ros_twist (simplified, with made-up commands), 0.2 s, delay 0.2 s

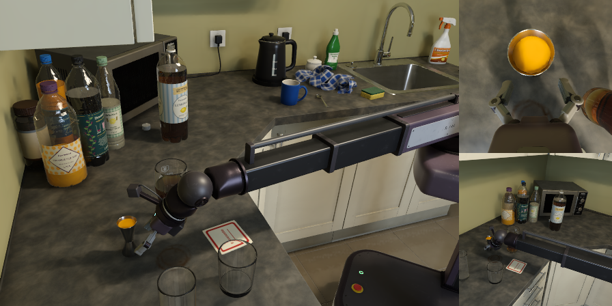R 688 801 37, 58 25 -77, 39 -92 0, 70. Camera 237 1314 648, 37 -79 -50, -90 -44 3

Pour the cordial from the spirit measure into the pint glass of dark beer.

twist: {linear: {x: 0.028, y: 0.011, z: 0.001}, angular: {x: 0.00, y: 0.00, z: 0.00}}
gripper: {position: 0.051}
